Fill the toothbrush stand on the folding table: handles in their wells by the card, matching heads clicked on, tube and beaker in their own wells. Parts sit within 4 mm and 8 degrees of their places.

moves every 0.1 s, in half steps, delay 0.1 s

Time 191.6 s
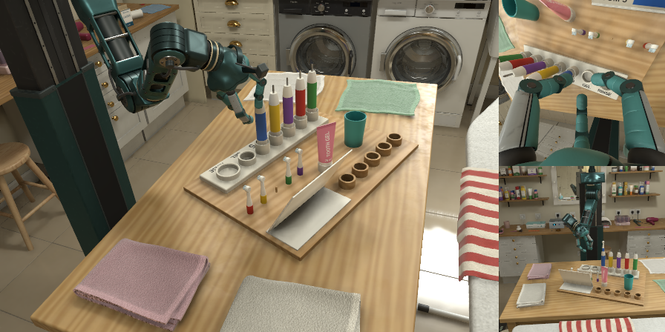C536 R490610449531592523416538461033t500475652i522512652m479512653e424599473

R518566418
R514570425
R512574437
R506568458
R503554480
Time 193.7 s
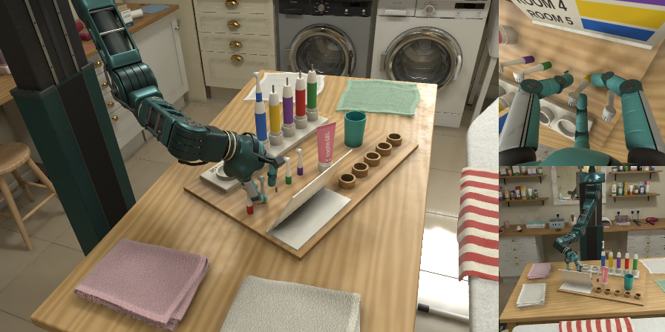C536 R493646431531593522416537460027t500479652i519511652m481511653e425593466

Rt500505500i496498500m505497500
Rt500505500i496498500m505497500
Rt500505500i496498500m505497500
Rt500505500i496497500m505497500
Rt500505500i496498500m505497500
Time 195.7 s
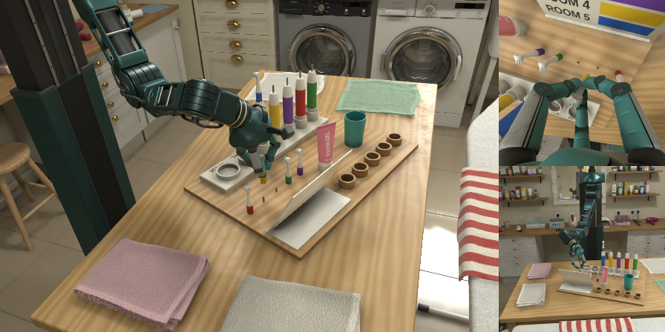C536 R496631439519597514414523454005t500490651i511506652m491505652e429596473

R534424579t500516491i478488485m522487484
R541420576t500518490i476486483m525486482
R544418571502502500500t500519488i475486481m526485480
R542418570t500516491i478487484m523487484
R537420573t500514492i480489486m520488486
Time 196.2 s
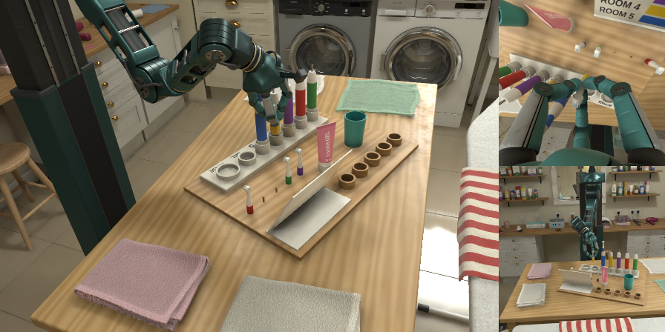C536 R506610459519597514414523455004t500491651i511506652m491505652e437595479

R527426583t500512493i482490488m519490488
R512436592
R497450596500502500500
R481470592
R477490575
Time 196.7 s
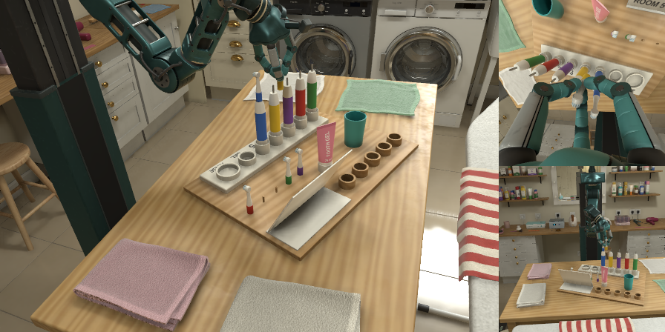C536 R507595482519597513413523456005t500490651i511506652m491505652e444594487

R482506547t500514493i480489487m520489487
R491510520t500513493i482490488m519489487
hold
hold
hold
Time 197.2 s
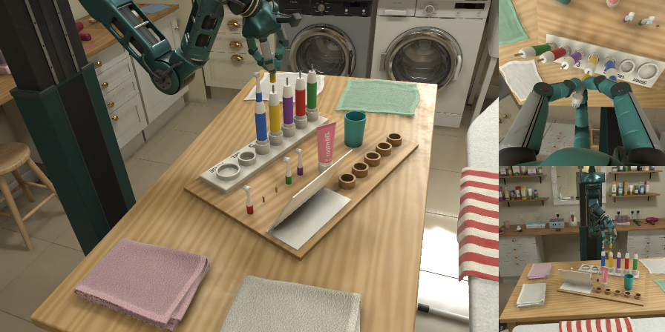C536 R505596489519597514413523456005t500490652i511506652m491505652e443597491

R500500500
R500502502502496500500
R500504502502492499500
R500508500500490498500
R500510500500490500500
R500514502500492500500
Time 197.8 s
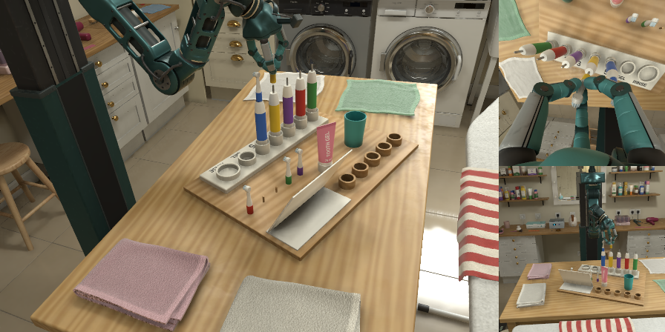C536 R505598489519597516416524452005t500490652i511506652m491505652e442597491

R500518502
R500526500500498500500
R500534500
R500538500i480490487m520489487
R500540500t500516491i478488484m522488484
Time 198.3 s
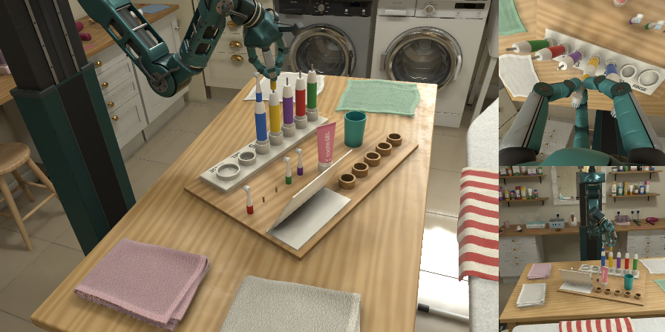C536 R505603489519597516417524449005t500490652i511506652m491505652e439600492

R500538500t500518490i476487483m525486482
R500532500t500519488i476486482m525485481
hold
hold
R502510499
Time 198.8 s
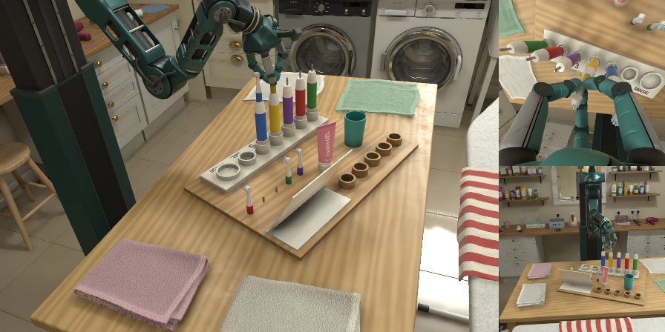C536 R505605489520597516418526449004t500491651i511506651m492505651e438601493

R502494499501498504500
R504492499
hold
Rt500513493i482489489m519489487
Ri482490489m518489488
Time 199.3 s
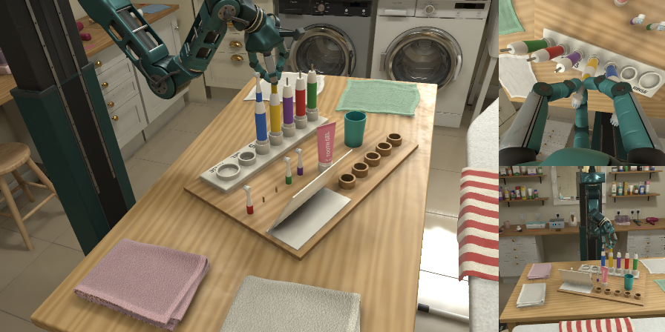C536 R505604489518597516418524448005t500491651i511506651m491505652e439600492

hold
hold
hold
R500504500500502500500
R498506501
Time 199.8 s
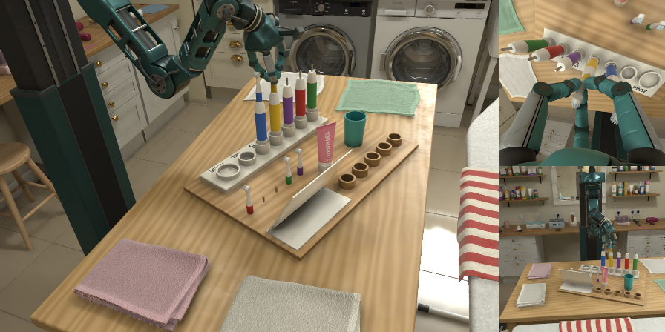C536 R505604489518597516418524449005t500490651i511506652m491505652e439600492

hold
hold
hold
hold
Rt500514492i481489487m520489486
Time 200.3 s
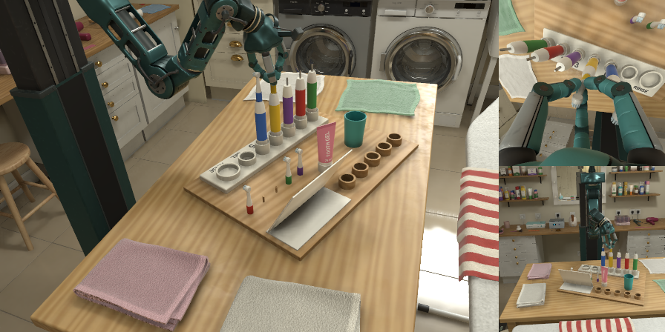C536 R505604489519597516417524449005t500490651i511506652m491505652e439600492

R500502500t500507496i490494494m511494494
Rt500500501i499500500m501500500
Rt500499500i501500500m499500500
Rt500499500i501501500m499501500
Rt500498499i502501499m499501499
Ri502501500m498501500
Rt500498500i502501500m498501500
Rt500499500
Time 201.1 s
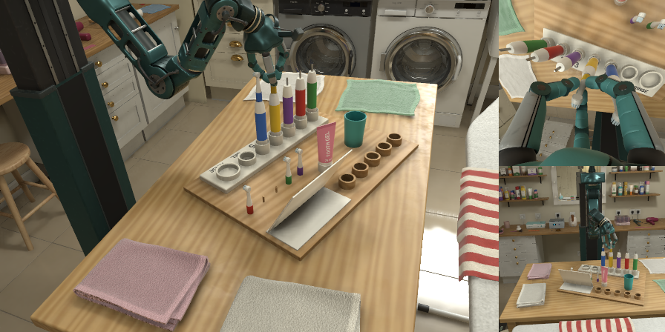C536 R505605489518597516417524449012t500487651i514508652m488507652e439600492

R500500500t500499500i499500500m498501500
Rt500498500m498501500
Rt500498501i500500501
Rt500498501
hold
R500488500t500494500i505503500m495503500
R500468500t500491500i507504500m493504500
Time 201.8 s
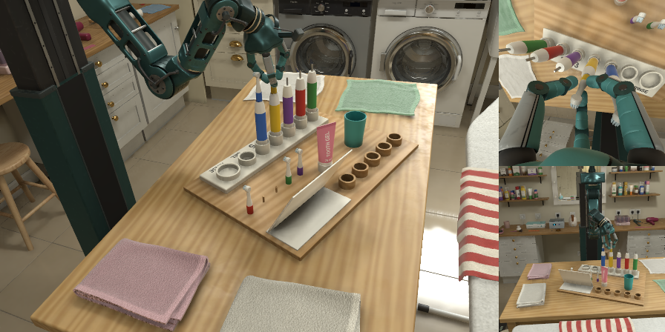C536 R505603489518597516417524449021t500481652i516509652m484509652e439600492

R500450498
R503442497
R509450482m498501500
R518472459
R529502435503500497500
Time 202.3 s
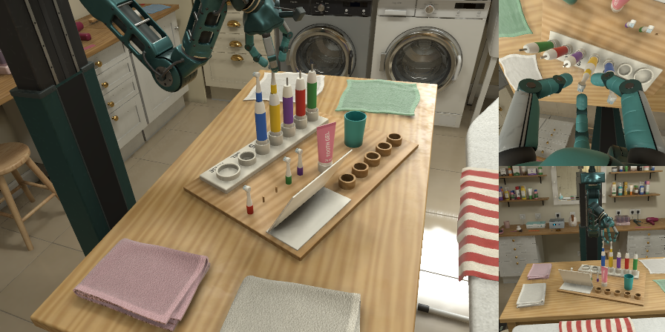C536 R507592485518597516418524449033t500475652i521512653m479512652e446592487

R537528418504498491500
R536552414505496487500
R530570419506496483500
R522584429507496481500
R517592440507496481500
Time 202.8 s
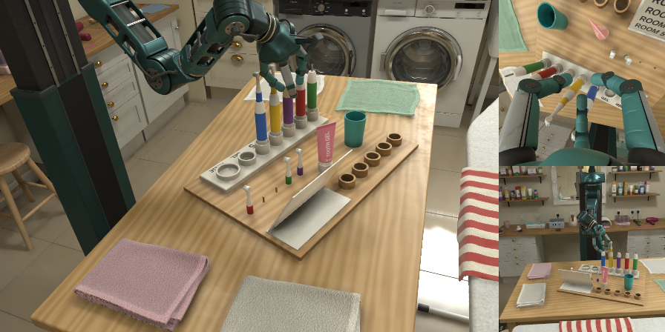C536 R515606465528593522422536448033t500475652i521512653m479512652e441592478

R510598451506496483500
R506602458506498483500
R503594470505498487500
R500576482502498490500
R500548492
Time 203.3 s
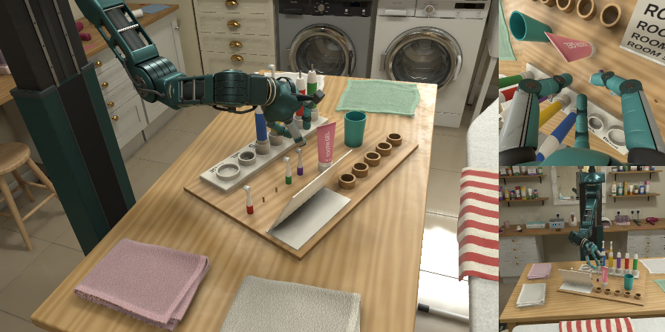C536 R517630456539588529429548449033t500475652i521512653m479512652e435594476

hold
hold
R500500500
R500500500
R500514500
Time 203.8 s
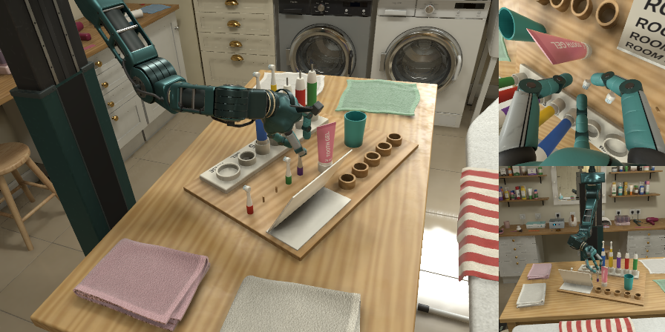C536 R517633455540587528430549448033t500475652i521512653m479512652e435595476

R502540500
R500560500501502502500
R500560500
R500544500500500500500
R500522500
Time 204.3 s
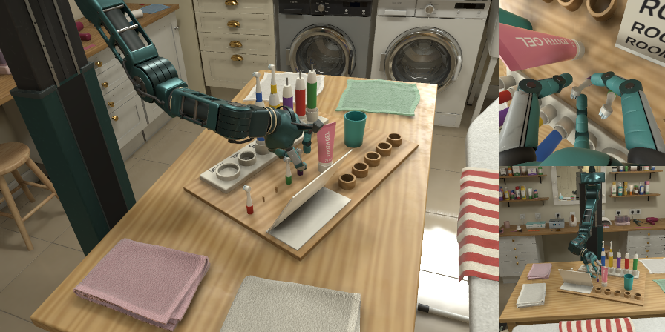C536 R517645455539588529429548449033t500475652i521512653m479512652e435594475

hold
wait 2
Rt500505500i495497500m504498500
hold
Rt500505500i495497500m504498500
Rt500505500i495497500m504498500
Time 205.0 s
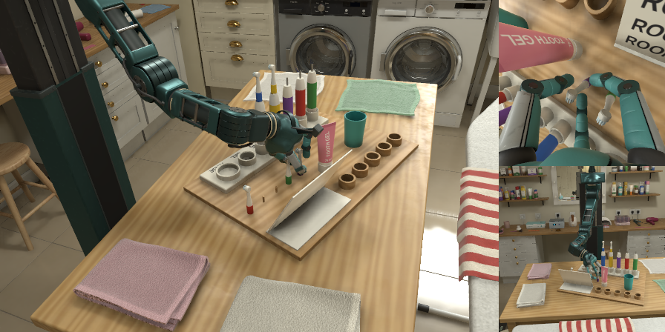C536 R517646455539588528429548449024t500480652i517510653m482510652e435594475

Rt500505500i495497500m504498500
Rt500505500i495497500m504498500
Rt500505500i495497500m504498500
Rt500505500i495497499m504498500
Rt500505500i499499499m504498500
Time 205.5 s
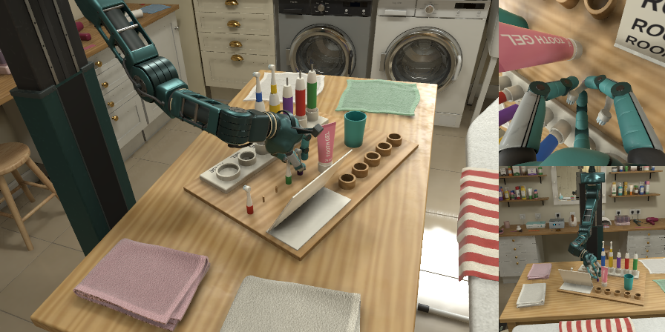C536 R517646455539588528429548449011t500487652i511507653m487508652e435594475

Rt500501499i497498498m501499499
Rt500507496i487493493m511494494
Rt500513492i479488487m519489488
R502494500497500503500m519489488
R504482501491498510500
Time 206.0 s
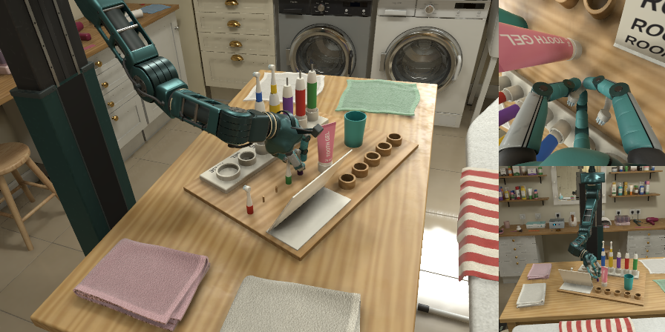C536 R517646455539588528429548449006t500490651i510506652m489507652e435594475

R503472503487496517500t500512493i479488486m519489487
R503468503484496521500t500514492i477487484m522488485
R504464509487498517500t500510494i481489487m518490488
R505454520m519490488
R507438539497500503500m519490488
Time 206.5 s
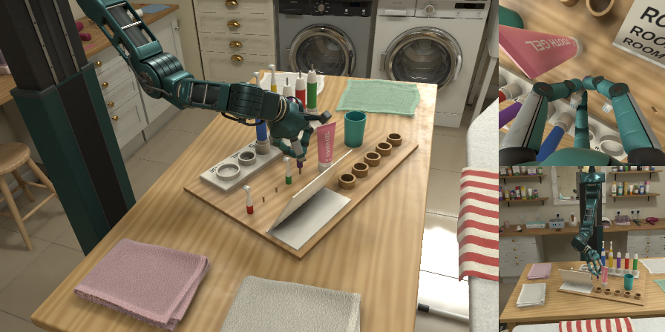C536 R518637457525595519424532443005t500491650i509505652m489507652e439593478

R511422556t500510495m519490488
R519414571
R527414575i481490488m519490488
R533414576502498500500i480490488m519490488
R533414576i480490488m519490488
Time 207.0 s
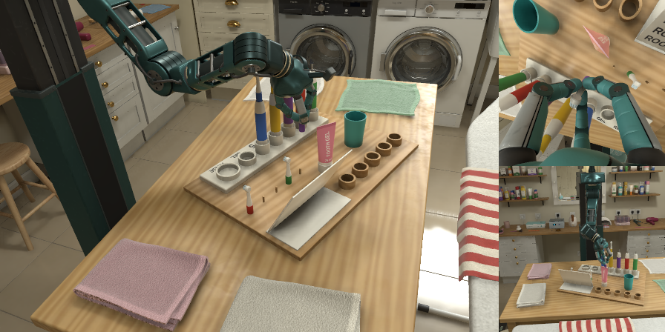C536 R523615474525595518424531442005t500491651i509505652m489507652e444593485

R518418579i480490487m519490487
R488424582i480490487m519491488
R462436577i480490487m519491488
R446450569t500511494i479490486m521490487
R450472551t500513492i476488483m523489484
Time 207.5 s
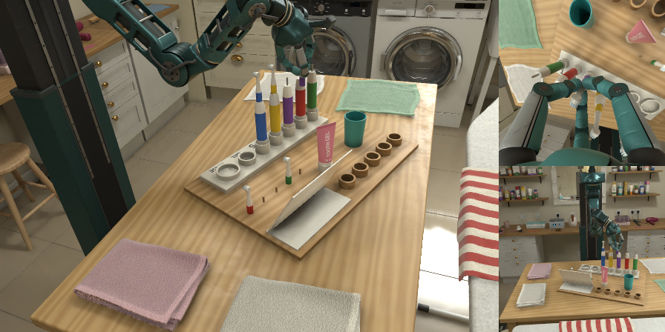C536 R521598493525595518424531442005t500491651i509505652m489507652e448593492

R466494531t500515491i474487481m525487482
R484506513t500516491i473487480m526487481
R495506503t500510495i479490486m520491487
Rt500509495i480491487m520491487
Ri480491487m520491487
